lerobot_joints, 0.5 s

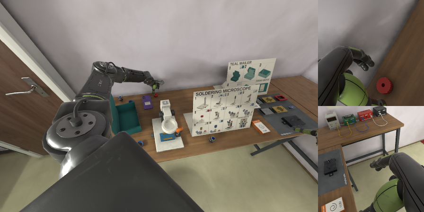R joints 41 24 -25 99 -5 -93 107, 633 -281 272, 66 17 -73, 25 -97 0, 96, tips 15 -11 123, 23 103 125, 7 105 125, -10 40 66, -21 39 59. L joints 76 60 -111 61 71 -26 44, 562 536 66, 0 0 -100, -93 -38 0, 68, tips 15 -5 125, 24 -88 126, 6 -88 125, -10 -40 65, -21 -39 59. Torso joints 464. Base. Head 43 50. Camera 81 54 669, 48 44 -76, 68 -74 0
{"right_j1.pos": 41.1, "right_j2.pos": 24.3, "right_j3.pos": -25.3, "right_j4.pos": 98.7, "right_j5.pos": -5.2, "right_j6.pos": -93.0, "right_j7.pos": 106.6, "right_grip.pos": 100, "right_thumb_x.pos": 15.1, "right_thumb_y.pos": -10.7, "right_thumb_z.pos": 123.2, "right_index_x.pos": 23.0, "right_index_y.pos": 102.8, "right_index_z.pos": 125.3, "right_middle_x.pos": 6.7, "right_middle_y.pos": 104.7, "right_middle_z.pos": 125.4, "right_ring_x.pos": -10.1, "right_ring_y.pos": 40.2, "right_ring_z.pos": 66.1, "right_little_x.pos": -21.2, "right_little_y.pos": 38.7, "right_little_z.pos": 59.1, "left_j1.pos": 76.3, "left_j2.pos": 60.5, "left_j3.pos": -110.9, "left_j4.pos": 61.2, "left_j5.pos": 71.2, "left_j6.pos": -25.8, "left_j7.pos": 44.0, "left_grip.pos": 70, "left_thumb_x.pos": 15.3, "left_thumb_y.pos": -5.5, "left_thumb_z.pos": 124.7, "left_index_x.pos": 23.9, "left_index_y.pos": -88.1, "left_index_z.pos": 125.5, "left_middle_x.pos": 6.5, "left_middle_y.pos": -87.9, "left_middle_z.pos": 125.3, "left_ring_x.pos": -9.5, "left_ring_y.pos": -40.1, "left_ring_z.pos": 65.4, "left_little_x.pos": -21.4, "left_little_y.pos": -38.9, "left_little_z.pos": 59.3, "t1.pos": 464.3, "forward.pos": 0.0, "left.pos": 0.0, "turn_left.pos": 0.0, "pan.pos": 42.6, "tilt.pos": 49.6}

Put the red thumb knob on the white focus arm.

{"right_j1.pos": 41.1, "right_j2.pos": 24.3, "right_j3.pos": -25.3, "right_j4.pos": 98.7, "right_j5.pos": -5.2, "right_j6.pos": -93.0, "right_j7.pos": 106.6, "right_grip.pos": 100, "right_thumb_x.pos": 15.3, "right_thumb_y.pos": -11.3, "right_thumb_z.pos": 123.8, "right_index_x.pos": 23.2, "right_index_y.pos": 104.7, "right_index_z.pos": 125.2, "right_middle_x.pos": 6.7, "right_middle_y.pos": 104.8, "right_middle_z.pos": 125.4, "right_ring_x.pos": -10.1, "right_ring_y.pos": 40.2, "right_ring_z.pos": 65.8, "right_little_x.pos": -20.8, "right_little_y.pos": 39.1, "right_little_z.pos": 58.3, "left_j1.pos": 70.2, "left_j2.pos": 55.5, "left_j3.pos": -110.1, "left_j4.pos": 53.6, "left_j5.pos": 72.3, "left_j6.pos": -21.2, "left_j7.pos": 43.7, "left_grip.pos": 54, "left_thumb_x.pos": 15.4, "left_thumb_y.pos": -11.2, "left_thumb_z.pos": 124.7, "left_index_x.pos": 23.9, "left_index_y.pos": -78.9, "left_index_z.pos": 125.5, "left_middle_x.pos": 6.4, "left_middle_y.pos": -78.0, "left_middle_z.pos": 125.4, "left_ring_x.pos": -9.5, "left_ring_y.pos": -40.0, "left_ring_z.pos": 65.2, "left_little_x.pos": -20.9, "left_little_y.pos": -38.8, "left_little_z.pos": 58.6, "t1.pos": 464.3, "forward.pos": 0.1, "left.pos": 0.0, "turn_left.pos": 0.0, "pan.pos": 42.6, "tilt.pos": 49.6}
